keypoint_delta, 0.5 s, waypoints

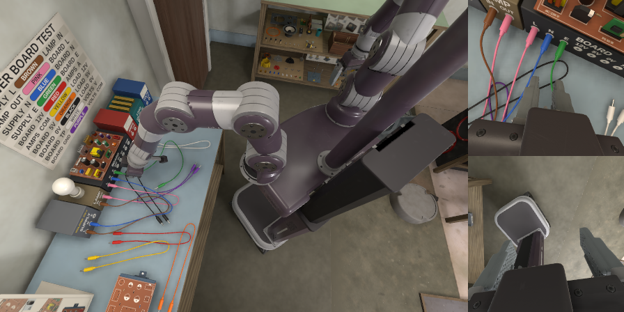R 480 646 683, 0 100 0, 97 0 24, 94. L -372 790 311, -50 87 -2, -6 -1 100, 22. Base. Camera 872, 3 90 44, 100 -4 0

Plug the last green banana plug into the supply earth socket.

R500500500500500500500500500 L583512508496502452532501453 B500500500
